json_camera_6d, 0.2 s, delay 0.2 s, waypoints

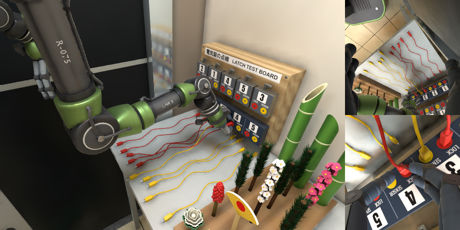R 222 34 777, 57 27 77, -20 -87 45, 22, tips 0 -19 145, 12 18 146, -12 22 148. L -344 -109 618, 21 75 62, 21 -66 72, 126, tips 0 75 145, 12 -74 147, -12 -74 147. Base. Camera 1370, 0 -83 -56
{"right": {"position": [0.222, 0.034, 0.777], "rotation": [-0.797, 0.411, 0.444, -0.197, -0.870, 0.452], "gripper": 0.022, "thumb": [0.000, -0.019, 0.145], "index": [0.012, 0.018, 0.146], "middle": [-0.012, 0.022, 0.148]}, "left": {"position": [-0.344, -0.109, 0.618], "rotation": [-0.955, 0.021, 0.297, 0.211, -0.656, 0.724], "gripper": 0.126, "thumb": [0.000, 0.075, 0.145], "index": [0.012, -0.074, 0.147], "middle": [-0.012, -0.074, 0.147]}, "base": [0.000, 0.000, 0.000]}

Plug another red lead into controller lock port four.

{"right": {"position": [0.179, 0.011, 0.769], "rotation": [-0.794, 0.419, 0.440, -0.211, -0.869, 0.447], "gripper": 0.028, "thumb": [0.000, -0.020, 0.145], "index": [0.012, 0.019, 0.146], "middle": [-0.012, 0.027, 0.148]}, "left": {"position": [-0.344, -0.109, 0.618], "rotation": [-0.955, 0.020, 0.296, 0.211, -0.656, 0.725], "gripper": 0.126, "thumb": [0.000, 0.075, 0.145], "index": [0.012, -0.074, 0.147], "middle": [-0.012, -0.074, 0.147]}, "base": [0.000, 0.000, 0.000]}
